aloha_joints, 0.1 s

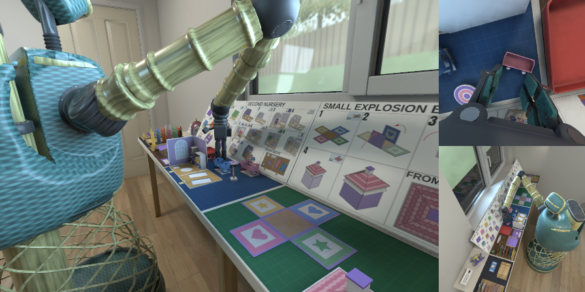R joints 139 57 29 132 -80 -60 -67, 531 -292 23, -2 3 -100, 81 59 1, 46. Torso joints 440. Camera -195 -868 304, 76 61 -24, 62 -79 -5
[2.426, 0.989, 0.498, 2.311, -1.396, -1.048, -1.177, 0.41, 0.440]

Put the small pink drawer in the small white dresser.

[2.424, 0.988, 0.499, 2.309, -1.396, -1.047, -1.177, 0.30, 0.440]
